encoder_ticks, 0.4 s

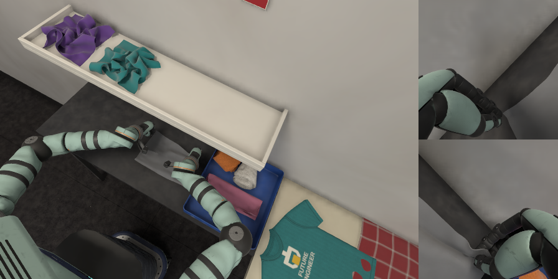R joints 87 43 -89 92 55 -72 110, 620 -88 859, 17 1 -98, 98 0 17, 0, tips 13 35 102, 18 46 105, 4 46 104. L joints 61 42 -52 94 48 -82 86, 626 141 860, 17 0 -99, -99 0 -17, 0, tips 12 -37 104, 17 -43 105, 4 -41 105. Torso joints 215. Base. Camera 268 -220 1776, 45 11 -89, 46 -88 12
3039,2538,1038,3097,2669,1233,3302,0,13,35,102,18,46,105,4,46,104,2741,2528,1453,3114,2598,1115,3028,0,12,-37,104,17,-43,105,4,-41,105,215,0,0,2048

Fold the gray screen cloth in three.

3038,2538,1038,3096,2668,1234,3302,0,14,42,100,17,39,102,4,45,103,2779,2487,1439,3003,2656,1140,2968,12,12,-27,105,18,-49,105,4,-51,106,215,0,0,2048
